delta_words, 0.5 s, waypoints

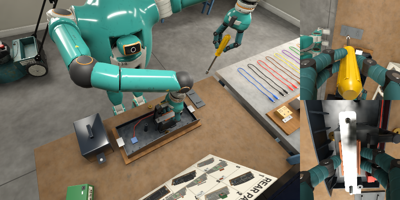R 126 604 324, -1 100 1, -48 -2 88, 28, tips 0 -22 145, 12 23 146, -12 23 146. L 327 378 532, 0 100 0, 61 0 -79, 13, tips 0 16 145, 12 -12 145, -12 -16 145. Base. Camera 742, 5 83 55, 100 -6 0

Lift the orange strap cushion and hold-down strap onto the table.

R up 15 close 15t500509497i500494498m500494498 L right 0 close 13t500480491i500513494m500521490 B500500500
